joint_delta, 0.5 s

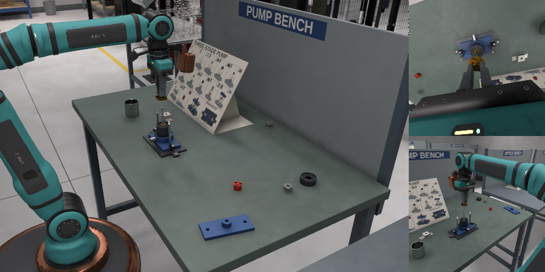R joints 9 -20 109 0 91 -3, 439 -58 206, 0 0 -100, 10 100 0, 15. Camera -152 -1163 694, 51 72 -47, 82 -57 0

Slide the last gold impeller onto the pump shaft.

R502497561500441498485
